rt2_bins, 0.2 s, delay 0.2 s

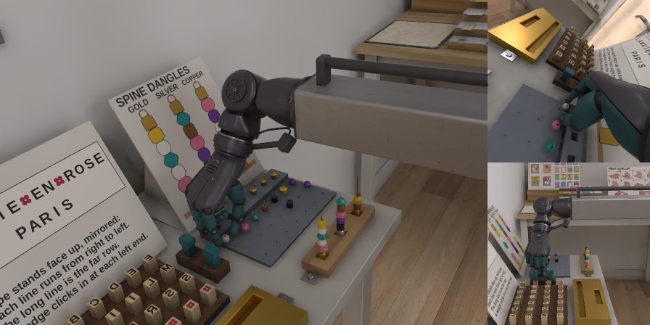R 724 406 820, -1 -5 -100, -21 98 -5, 6, tips 15 30 122, 16 65 122, 7 36 87, -9 31 78, -18 32 71. Base. Camera 186 635 1300, 76 -39 -51, -51 -85 -11

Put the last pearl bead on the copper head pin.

0 128 128 128 128 128 128 250 129 132 128 128 127 128 128 128 128 128 128 128 128 128 128 128 128 128
